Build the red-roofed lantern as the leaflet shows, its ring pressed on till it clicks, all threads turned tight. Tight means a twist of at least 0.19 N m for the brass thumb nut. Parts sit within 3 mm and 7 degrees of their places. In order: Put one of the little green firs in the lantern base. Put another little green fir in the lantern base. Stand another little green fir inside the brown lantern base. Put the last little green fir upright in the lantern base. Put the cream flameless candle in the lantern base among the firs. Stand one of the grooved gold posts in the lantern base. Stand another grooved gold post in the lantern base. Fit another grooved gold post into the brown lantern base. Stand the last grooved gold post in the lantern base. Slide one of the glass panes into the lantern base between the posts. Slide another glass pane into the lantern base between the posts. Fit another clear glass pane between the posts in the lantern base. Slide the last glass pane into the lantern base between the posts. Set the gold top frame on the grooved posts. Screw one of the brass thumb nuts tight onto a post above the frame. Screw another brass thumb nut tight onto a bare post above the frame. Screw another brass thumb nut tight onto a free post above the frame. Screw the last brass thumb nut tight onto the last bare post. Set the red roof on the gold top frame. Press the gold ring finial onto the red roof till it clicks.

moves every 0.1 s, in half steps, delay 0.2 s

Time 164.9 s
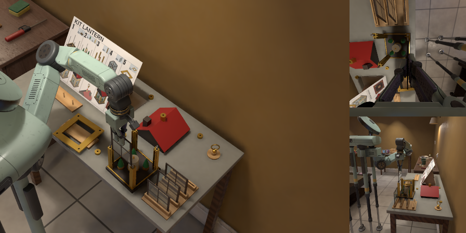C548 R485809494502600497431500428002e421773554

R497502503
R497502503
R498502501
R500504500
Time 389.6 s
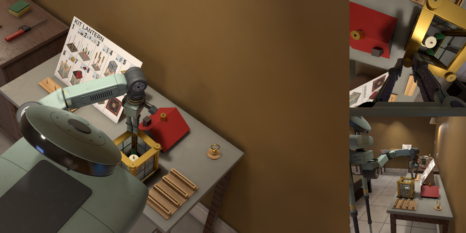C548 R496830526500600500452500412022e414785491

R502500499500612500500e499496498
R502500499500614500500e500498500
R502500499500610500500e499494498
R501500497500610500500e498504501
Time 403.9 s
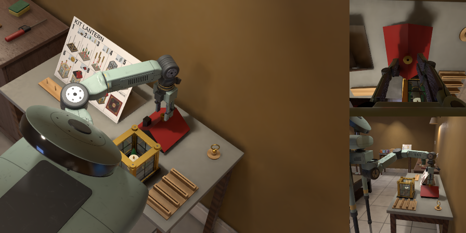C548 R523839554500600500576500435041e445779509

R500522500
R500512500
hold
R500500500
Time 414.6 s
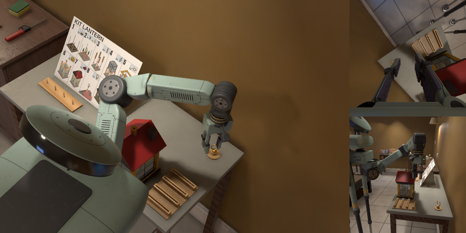C548 R564801486500600500404500473036e481766508

B505518500
B506523500
B507527500
B509532500
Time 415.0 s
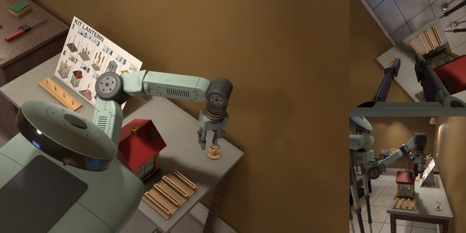C548 R560801490500600500404500473036e478766512

B510536500
B511539500
B512541500
R500500500 B512543500
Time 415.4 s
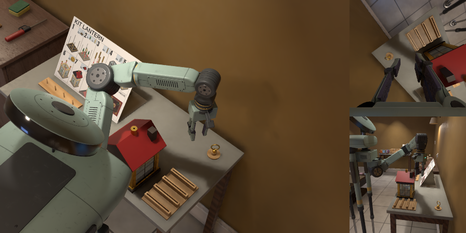C548 R551801500500600500404500473036e469766521

B512545500
B513546500
B513545500
B513545500
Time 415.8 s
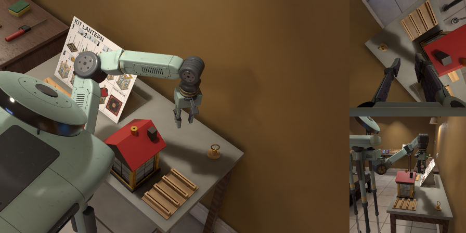C548 R539801514500600500404500473036e457766535

B512543500
B511542500
B511540500
B510536500
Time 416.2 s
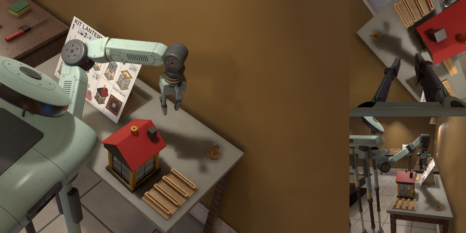C548 R526801529500600500404500473036e444766549

B509532500
B508528500
B507524500
B505519500
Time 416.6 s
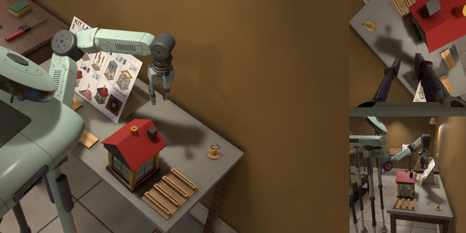C548 R516801540500600500404500473036e434766561

B504514500
B502508500
hold
hold
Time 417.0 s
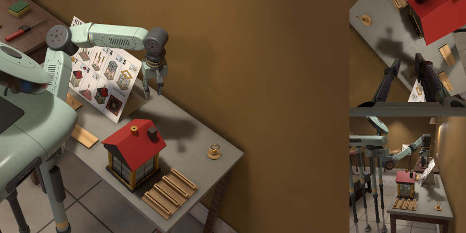C548 R511801546500600500404500473036e428766568

R504502499500498500504
R518510495500490500500
R536522493500480500500
R569540484500464500500e565516501
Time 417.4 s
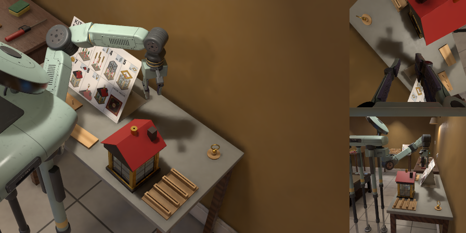C548 R512801546500600500404500472036e428766568

R596556478500450500500e592528499
R611568472500442500500e605524488
R611568472500440500500e599520479
R613570471501438497500e606542480
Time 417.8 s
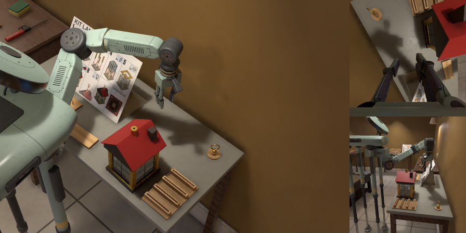C548 R527810542499600500415499447040e440768568

R612572474501438497500e604548475
R614578473501438497500
R612576474501440497500
R608574473501442497500
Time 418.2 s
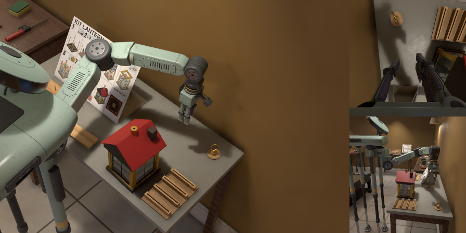C548 R549825536499600500446499416040e462776563

R604574475501444497500
R588566479501452497500
R569556484501462497500
R539544491501478497500
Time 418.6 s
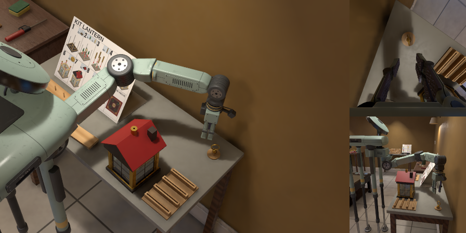C548 R571840531499600500483500401040e481783552

R518534497499490498500
R504520500
hold
hold
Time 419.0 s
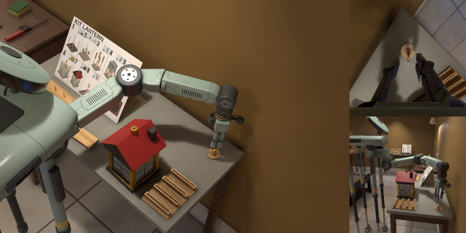C548 R578849529499600500497500400040e490789545

hold
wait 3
R502514499502504499483
R506530498502508499500
R503546497
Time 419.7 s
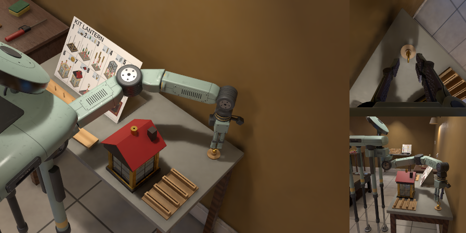C548 R578849529500600500497500400040e489790546

R502550499
R500540500
R500526500
R499514498
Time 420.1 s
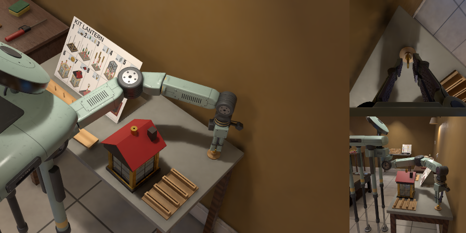C548 R579857529500600500493500400023e490793546

hold
hold
R501498502500500500477
hold
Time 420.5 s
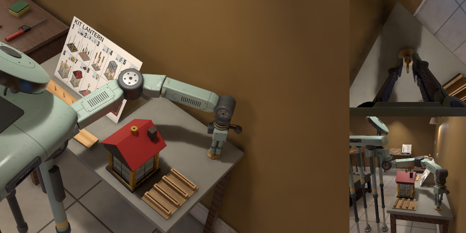C548 R579861528500600500493500400023e490795547

hold
hold
hold
hold
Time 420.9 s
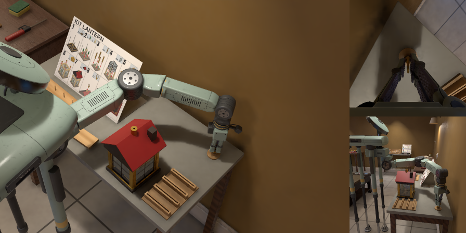C548 R579860529500600500493500400008e490795547

hold
hold
hold
hold
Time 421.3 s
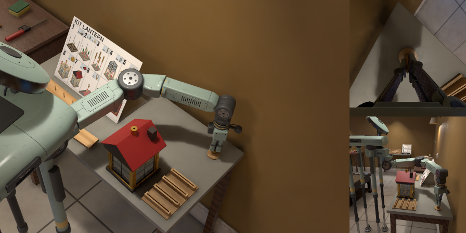C548 R579860529500600500493500400004e490795547

R497480499
R493456498500502500500
R474426493500506500500
R454410486500510500500
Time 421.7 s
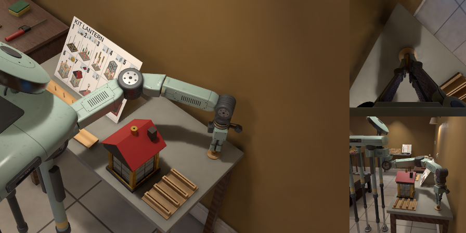C548 R578858529500600500493500400004e490795547

R437396481500514500500
R428388481498518501500
R426386479499518503500
R423384478499518503500
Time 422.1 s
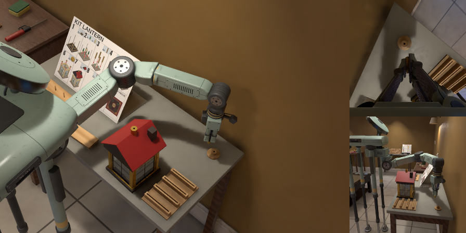C548 R569839526501600501485501401004e483784551

R425386478499518503500
R424388480499518503500
R418390476499520503500e456472515
R409396475499522503500e455480517
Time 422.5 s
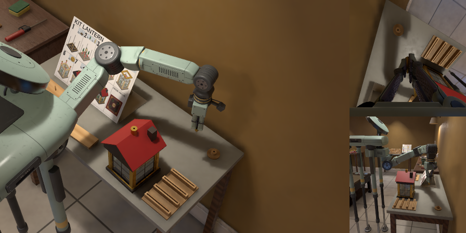C548 R553816522501600500473501404004e471771555

R399414472499524503500e447478518
R389430468501528502500
R377452464501530502500
R373472465499530503500
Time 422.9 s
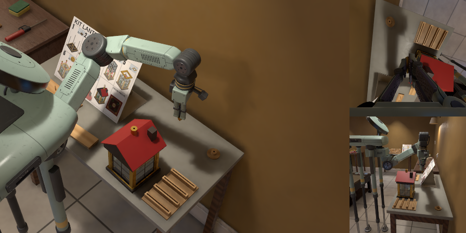C548 R534796516501600500458500409004e461765558

R373488465497530503500
R380496467497530503500
R399502472499524503500
R428508481499518503500e459504511
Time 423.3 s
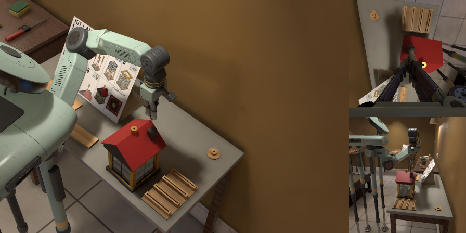C548 R508791509501600500439501421004e446763563

R462516489
R483522494499504503500
R495518498
hold
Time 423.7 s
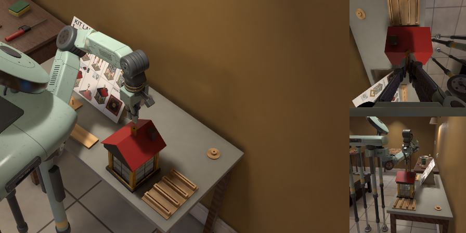C548 R495793506500600500431500427004e437765566

hold
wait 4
R502502499
R504504499
R503506497
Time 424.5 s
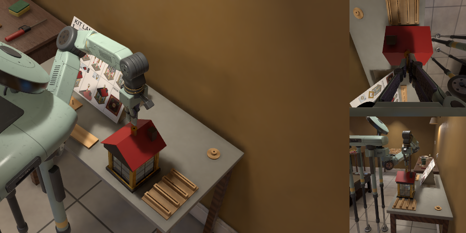C548 R495794506500600500431500428004e437766567

R504508494
R505508496
R503508497
R500510500
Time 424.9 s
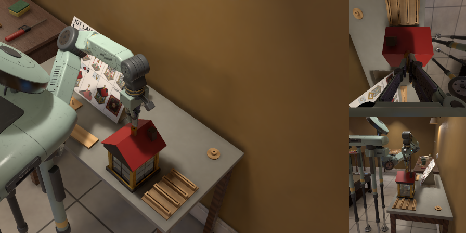C548 R496796505500600500431500428004e438766567

R500510500
R500510500
R500510500
hold
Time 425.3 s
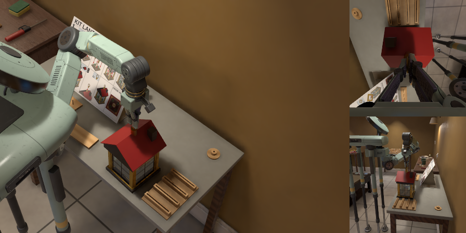C548 R496798505500600500431500428004e438767567

R500502500
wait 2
R500504500
R500508500
R500510500
